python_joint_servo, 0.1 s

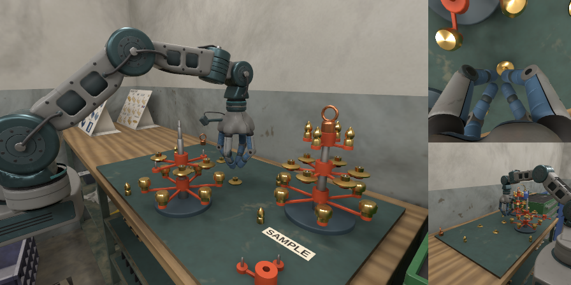R joints 83 -73 44 62 -1 74 -29, 566 -250 90, 0 0 -100, 94 33 0, 15, tips 0 -17 157, 17 0 157, 0 17 157, -17 0 157. Torso joints 579. Base. Camera 87 -739 339, 61 75 -26, 78 -63 -1
arm.servo_j([1.448, -1.269, 0.767, 1.079, -0.013, 1.300, -0.506])
arm.gripper.move(0.015)
arm.move_thumb(0.000, -0.017, 0.157)
arm.move_index(0.017, 0.000, 0.157)
arm.move_middle(0.000, 0.017, 0.157)
arm.move_ring(-0.017, 0.000, 0.157)
torso.move(0.579)
base.move(0.000, 0.000, 0.000)

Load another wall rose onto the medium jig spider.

arm.servo_j([1.428, -1.270, 0.814, 1.090, -0.013, 1.235, -0.484])
arm.gripper.move(0.016)
arm.move_thumb(0.000, -0.018, 0.157)
arm.move_index(0.018, 0.000, 0.157)
arm.move_ring(-0.018, 0.000, 0.157)
